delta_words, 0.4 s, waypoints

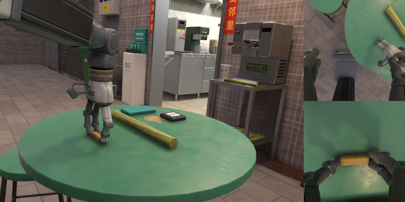R -130 246 636, -3 100 1, -58 -3 81, 52, tips 0 -34 145, 12 35 146, -12 35 147. L -293 -25 715, 0 100 0, 99 0 -16, 126, tips 0 75 145, 12 -74 147, -12 -74 147. Camera 983, 1 22 97, 100 -6 0

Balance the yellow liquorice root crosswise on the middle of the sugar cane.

R up 11 away 1 close 16t500508498i500492499m500492499 L right 0
